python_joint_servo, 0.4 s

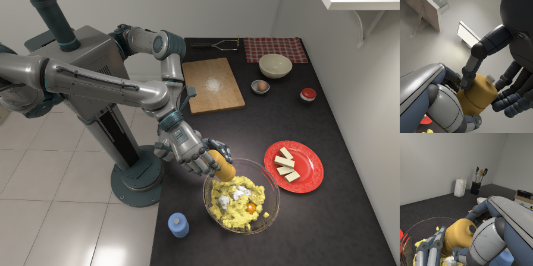R joints 147 8 37 95 63 55 -61, 673 -30 216, 52 24 -82, 75 -59 30, 45, tips 15 17 122, 21 78 123, 4 76 123, -12 70 120, -28 72 107. L joints 111 -1 41 85 -28 117 -11, 691 -18 185, 92 -36 14, -27 -86 -42, 46, tips 15 -16 122, 21 -76 123, 4 -77 123, -12 -76 119, -27 -72 108. Torso joints 778. Camera 807 -244 714, -35 44 -83, 80 60 -2
right.servo_j([2.560, 0.134, 0.651, 1.654, 1.107, 0.958, -1.064])
right.gripper.move(0.045)
right.move_thumb(0.015, 0.017, 0.122)
right.move_index(0.021, 0.078, 0.123)
right.move_middle(0.004, 0.076, 0.123)
right.move_ring(-0.012, 0.070, 0.120)
right.move_little(-0.028, 0.072, 0.107)
left.servo_j([1.945, -0.025, 0.707, 1.479, -0.493, 2.039, -0.191])
left.gripper.move(0.046)
left.move_thumb(0.015, -0.016, 0.122)
left.move_index(0.021, -0.076, 0.123)
left.move_middle(0.004, -0.077, 0.123)
left.move_ring(-0.012, -0.076, 0.119)
left.move_little(-0.027, -0.072, 0.108)
torso.move(0.778)

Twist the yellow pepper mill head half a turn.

right.servo_j([2.414, -0.029, 0.726, 1.211, 1.525, 1.502, -1.036])
right.gripper.move(0.030)
right.move_thumb(0.019, 0.059, 0.105)
right.move_index(0.020, 0.052, 0.118)
right.move_middle(0.005, 0.059, 0.118)
left.servo_j([1.947, -0.024, 0.705, 1.483, -0.494, 2.043, -0.190])
left.gripper.move(0.031)
left.move_thumb(0.018, -0.058, 0.104)
left.move_index(0.020, -0.052, 0.117)
left.move_middle(0.004, -0.062, 0.119)
left.move_ring(-0.012, -0.068, 0.118)
left.move_little(-0.028, -0.072, 0.108)
